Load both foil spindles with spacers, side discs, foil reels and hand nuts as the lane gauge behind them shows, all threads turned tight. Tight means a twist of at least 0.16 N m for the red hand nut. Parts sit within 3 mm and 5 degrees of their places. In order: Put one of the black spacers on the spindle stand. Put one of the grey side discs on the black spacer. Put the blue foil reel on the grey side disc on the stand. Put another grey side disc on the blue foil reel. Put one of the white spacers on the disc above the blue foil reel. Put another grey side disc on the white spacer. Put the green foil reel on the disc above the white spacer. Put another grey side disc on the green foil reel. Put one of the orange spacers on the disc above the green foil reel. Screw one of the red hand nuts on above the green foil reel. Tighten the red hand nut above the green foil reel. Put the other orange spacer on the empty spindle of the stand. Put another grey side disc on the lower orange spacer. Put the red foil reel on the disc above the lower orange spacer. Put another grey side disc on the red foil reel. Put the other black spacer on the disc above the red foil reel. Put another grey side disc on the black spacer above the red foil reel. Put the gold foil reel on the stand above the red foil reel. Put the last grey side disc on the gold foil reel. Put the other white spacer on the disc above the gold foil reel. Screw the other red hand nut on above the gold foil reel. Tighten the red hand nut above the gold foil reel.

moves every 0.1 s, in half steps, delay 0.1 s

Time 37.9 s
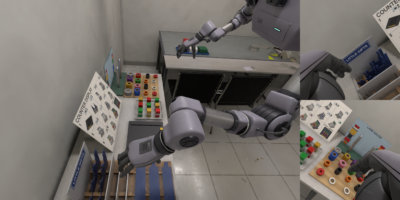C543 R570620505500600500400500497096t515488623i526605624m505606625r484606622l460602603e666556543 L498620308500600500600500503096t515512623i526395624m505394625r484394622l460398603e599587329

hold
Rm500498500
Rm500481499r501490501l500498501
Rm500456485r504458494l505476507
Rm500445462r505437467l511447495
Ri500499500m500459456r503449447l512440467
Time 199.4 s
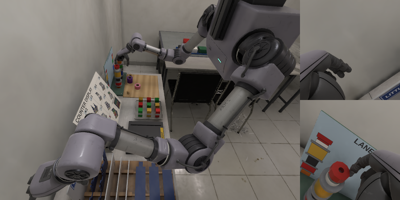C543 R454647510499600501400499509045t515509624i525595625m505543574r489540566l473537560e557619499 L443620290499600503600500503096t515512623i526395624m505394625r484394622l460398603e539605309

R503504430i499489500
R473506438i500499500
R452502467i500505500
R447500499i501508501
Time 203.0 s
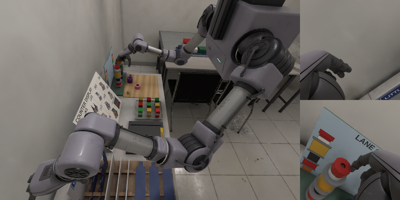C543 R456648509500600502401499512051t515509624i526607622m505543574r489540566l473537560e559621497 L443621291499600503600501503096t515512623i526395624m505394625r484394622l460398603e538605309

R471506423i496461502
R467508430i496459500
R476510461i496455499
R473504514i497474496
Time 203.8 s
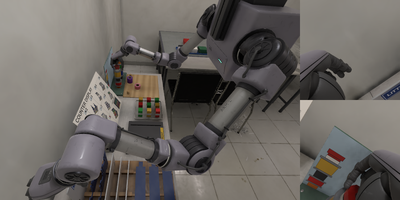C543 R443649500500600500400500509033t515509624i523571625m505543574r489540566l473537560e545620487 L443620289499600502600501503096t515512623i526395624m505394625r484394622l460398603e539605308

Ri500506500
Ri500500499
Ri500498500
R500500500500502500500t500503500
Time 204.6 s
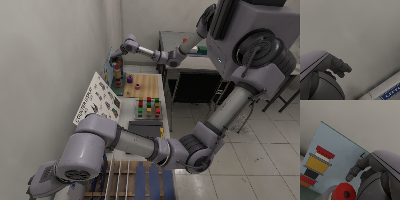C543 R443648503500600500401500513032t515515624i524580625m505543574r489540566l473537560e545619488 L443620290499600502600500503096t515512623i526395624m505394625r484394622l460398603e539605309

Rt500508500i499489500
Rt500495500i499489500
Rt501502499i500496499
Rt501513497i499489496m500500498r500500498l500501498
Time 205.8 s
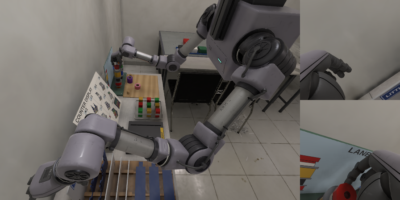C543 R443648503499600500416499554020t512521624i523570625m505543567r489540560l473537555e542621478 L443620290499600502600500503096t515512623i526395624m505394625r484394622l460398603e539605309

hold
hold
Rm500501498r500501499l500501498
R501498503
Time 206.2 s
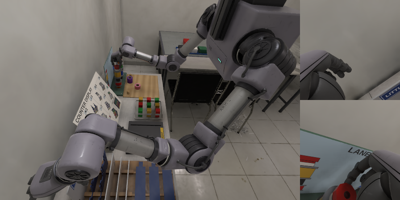C543 R443648503499600500416499554020t513521624i523570625m505543565r488541557l473538553e542621477 L444620290500600502600500503096t515512623i526395624m505394625r484394622l460398603e539605309

hold
Rm500501499r500501499l500501499
hold
hold
R500500500500536500500
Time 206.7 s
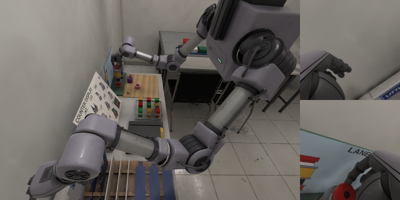C543 R443648503499600500416499554021t514521624i523570625m505545562r488543556l472540550e542621478 L444620289499600502600500503096t515512623i526395624m505394625r484394622l460398603e539605309

R500500500500564500500
R498498499500552500500
hold
hold
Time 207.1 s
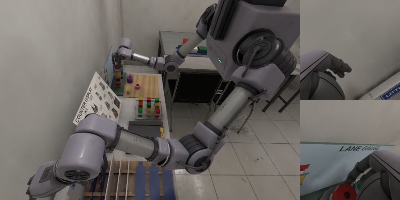C543 R443648503499600500436500577021t513521624i522569625m505545562r488543556l472540550e538619472 L444620289499600502600500503096t515512623i526395624m505394625r484394622l460398603e539605309

hold
R500498500500536500500t506524494
R500498500500564500500
R498498499500550500500
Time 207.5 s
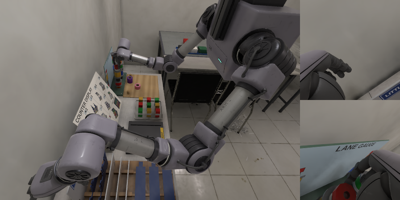C543 R443648503499600500450500587021t514521624i522569625m505545562r488543556l472540550e536619470 L444620290500600502600500503096t515512623i526395624m505394625r484394622l460398603e539605309

R498498499502520501500
hold
hold
R497500501498534499500
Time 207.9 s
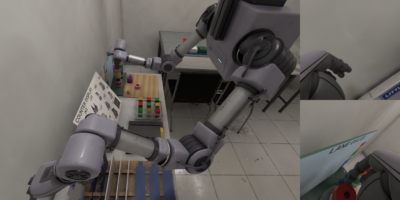C543 R443648503499600501464499593021t513521624i522569625m505545562r488543556l472540550e532616467 L444620290500600502600500503096t515512623i526395624m505394625r484394622l460398603e539605309

R498500499498564499500
R498498499500552500500
R500498500503522499500t511523495
hold
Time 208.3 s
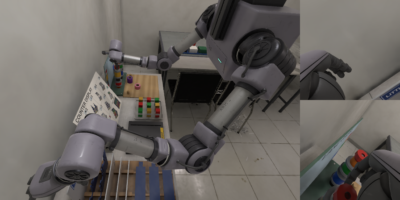C543 R443648503499600500493500600021t512521624i522569625m505545562r488543556l472540550e526612465 L443620290499600502600500503096t515512623i526395624m505394625r484394622l460398603e539605309

hold
R498500499499534502500
R498500499499564502500
R497498498500552500500
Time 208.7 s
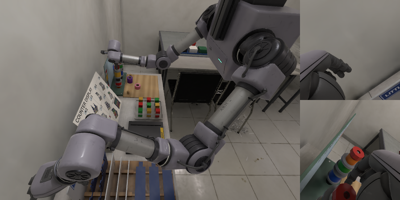C543 R444648503500600500510500600022t514520624i522569625m505545562r488543556l472540550e523610464 L444621290500600502600500503096t515512623i526395624m505394625r484394622l460398603e539605309

hold
Rt509524494
hold
R497498501500508500500
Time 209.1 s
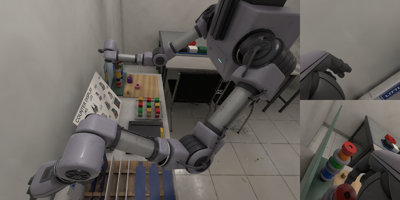C543 R444648502500600500525500597021t512521624i522569625m505545562r488543556l472540550e518604463 L444620290500600502600500503096t515512623i526395624m505394625r484394622l460398603e539605309

R497500501500536500500
R497500498500562500500
R498498499500552500500
Rt514524494i498477493
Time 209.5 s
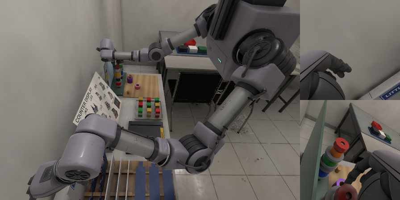C543 R443648503499600501550500587020t512521624i522569625m505545562r488543556l472540550e512597463 L443620290499600502600501503096t515512623i526395624m505394625r484394622l460398603e539605309

hold
hold
R499500497t506518496i498482495
R496498495501500498500t501506499i499494499
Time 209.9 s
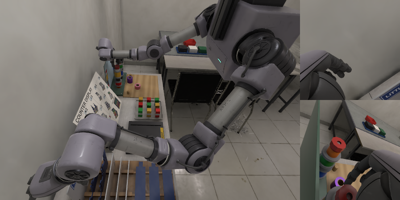C543 R442648503499600500553500585021t515521624i522569625m505545562r488543556l472540550e509593464 L443620290499600502600501503096t515512623i526395624m505394625r484394622l460398603e539605309

R511500481501486498500t499500500i500501500
R530502464500470500500t499499500
R540504447498462499500t499497500i500498499
R531504439498460499500i500495499
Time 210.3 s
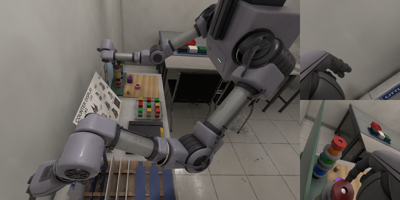C543 R446648499499600501541499591025t514522624i523578626m505545562r488543556l472540550e514600462 L443620290500600502600500503096t515512623i526395624m505394625r484394622l460398603e539605309

R502502441498460499500t500496500i499494499
R480502451500458500500t501494500i500497499m500499503r500499503l500499503
R462500471499456502500t501491500i500499499m500498507r500499505l500499504
R444496486498454503500t501491500i500497499m500499508r500499505l500499505
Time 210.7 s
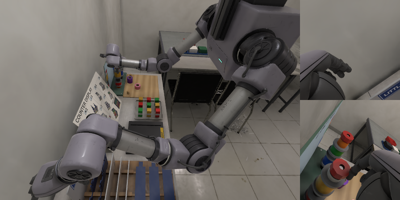C543 R449649490501600502517498598035t514516624i524588625m505544564r488542557l472539552e524609455 L445621290500600502600500503096t515512623i526395624m505394625r484394622l460398603e539605309

R433494508495450504500i499493500m500499507r500499506l500499505
R480492498499502502500t500499500i499491500m500500505r500499505l500499504 B500500500
R477488487i499494501r500499504l500499503
hold
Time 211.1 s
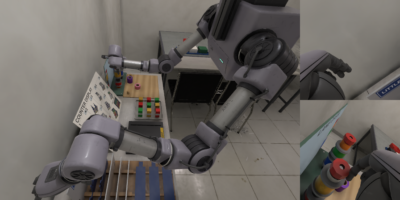C543 R450649490502600504516496599038t515509624i524583625m505543573r489541564l473538558e525611455 L444621290500600503600500503096t515512623i526395624m505394625r484394622l460398603e539606309

Rl500500501
Rm500500501r500500501l500500501
R488498500i500502500
R491498499i500504500
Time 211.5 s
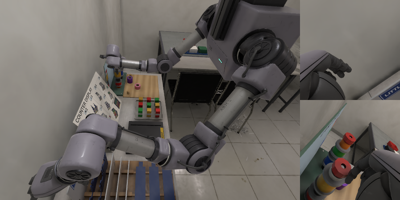C543 R449648489503600503514497599034t515510624i523577625m505543574r489540566l473538559e524610455 L444621290500600502600500503096t515512623i526395624m505394625r484394622l460398603e539605309

R493498500i500505500
R495498501i501506501
R496498502i501506501
R502498497i501507500
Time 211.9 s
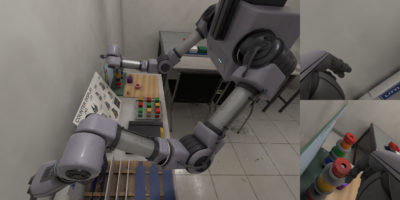C543 R449648489503600502513497599035t515511624i523578626m505543574r489540566l473538560e525611455 L444620290500600502600500503096t515512623i526395624m505394625r484394622l460398603e539605309

R509498489i501507500
R510498490i501506500
Ri500501500
Ri500498500
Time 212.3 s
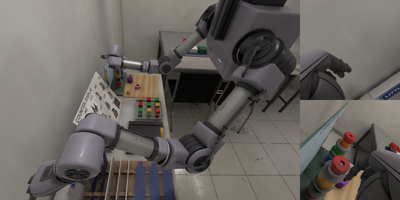C543 R451648488502600502511497599038t515511624i524585626m505543574r489540566l473538560e527612453 L443620290500600502600500503096t515512623i526395624m505394625r484394622l460398603e539605309

hold
Ri500498500
hold
R500502500
R498502499
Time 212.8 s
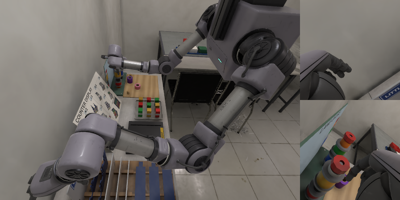C543 R451648488502600502511497599037t515510624i524583626m505543574r489540566l473538560e527612453 L443620290499600502600500503096t515512623i526395624m505394625r484394622l460398603e539605309

hold
R498500499
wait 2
R495500501t500498500i500501500
R491500504500498500500
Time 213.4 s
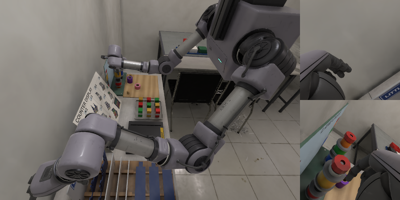C543 R451648488502600502511497599037t515510624i524583626m505543574r489540566l473538560e527612453 L443620290500600502600500503096t515512623i526395624m505394625r484394622l460398603e539605309

R490500501500484500500
R491502499500468500500
R478504499500460500500i500503500
R466502503502460501500
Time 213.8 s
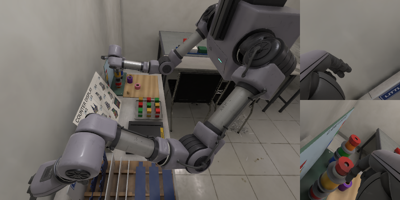C543 R449648487502600502500498600038t515509624i523580626m505543574r489540566l473538560e528613453 L444620290500600502600500503096t515512623i526395624m505394625r484394622l460398603e539605309

R461500519501458503500i501508500
R473500540500458500500i501509499
R494502554500460500500i501508499
R514500559500460500500
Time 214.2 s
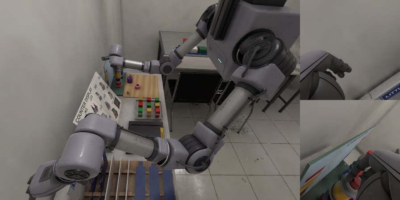C543 R442648491501600503471497596039t515508624i524583626m505543574r489540566l473538560e529614457 L443620290499600502600500503096t515512623i526395624m505394625r484394622l460398603e539605309

R536502553500460500500i500505500
R550502541500460500500i500501500
R556502519500460500500i500497500
R556500502500460500500i499495500
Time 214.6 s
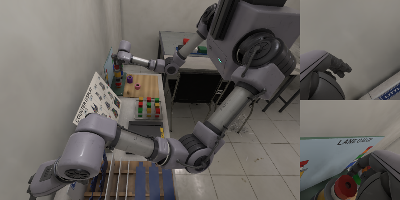C543 R448649501500600504445497584042t515508624i524589625m505543574r489540566l473538560e540621467 L443620290500600502600500503096t515512623i526395624m505394625r484394622l460398603e539605309

R543500486500460500500i499495501
R533502475500460500500i499493501
R527502485498460499500i499491501
R525502505497458501500
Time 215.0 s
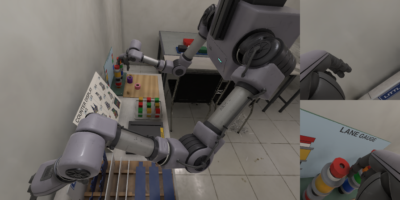C543 R458649501499600505424496565043t515508624i524590625m505543574r489540566l473538560e554626473 L443621291500600503600500503096t515512623i526395624m505394625r484394622l460398603e539605309

R499500541498458499500
R469498570500460500500i500501500
R436496558500460500500
R424498523499460502500i500503499
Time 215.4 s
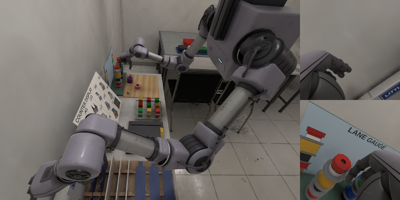C543 R458649507498600504408497540039t515508624i524581626m505543574r489540566l473538560e559624488 L444621290500600502600500503096t515512623i526395624m505394625r484394622l460398603e539605309

R431500479499462502500
R446498453500464500500i500501500
R469498457500476500500
hold
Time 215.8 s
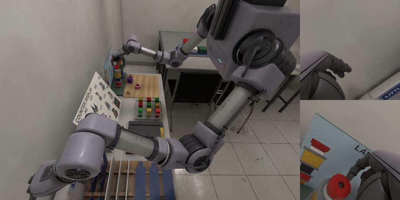C543 R444649505498600503401497513040t515508624i524584625m505543574r489540566l473538560e547620489 L443620290499600502600500503096t515512623i526395624m505394625r484394622l460398603e539605309

hold
hold
R497498501497472498500t500502500i500498500
R497498501496446495500t500505500i499495500
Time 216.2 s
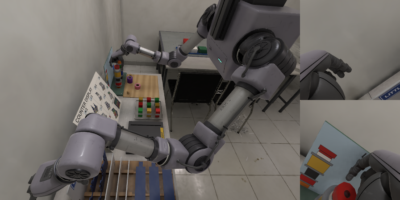C543 R443648503497600503400497508040t515508624i524584626m505543574r489540566l473538560e546619488 L443620290500600502600500503096t515512623i526395624m505394625r484394622l460398603e539605309

R497496505498456496500t500508500i499492500
R499500502t500510500i499490500
Rt500509500i499489500
R501502498t500508500i499489500
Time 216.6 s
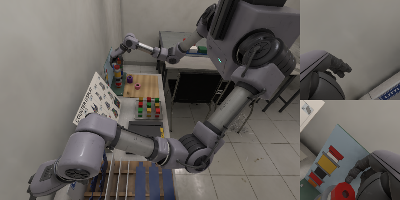C543 R442648503499600501402499482028t515516624i523576626m505543574r489540566l473538560e544616494 L443620290499600502600500503096t515512623i526395624m505394625r484394622l460398603e539605309

Rt500497500i500497500
Rt501506499i499491497m500500499r500500499l500500499
Rt502516496i499483494m500500497r500500497l500500497
R502500501500506500500t502523494i498477492
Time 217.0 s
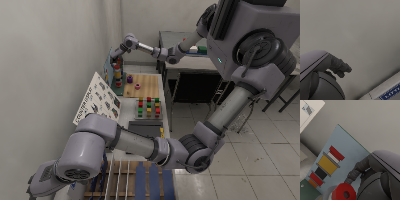C543 R442648503499600500402499482023t515519624i523571626m505543574r489540566l473538559e544616494 L443620290499600502600500503096t515512623i526395624m505394625r484394622l460398603e539605309

R502500501500546500500t502522495m500500497r500500497
R504500500500582500500t503523495i498475492m500500497r500500497l500500498
R503498499499564502500t505520496i498478494m500500497l500500498
Rt508522495i498476492m500500497r500500497l500500498
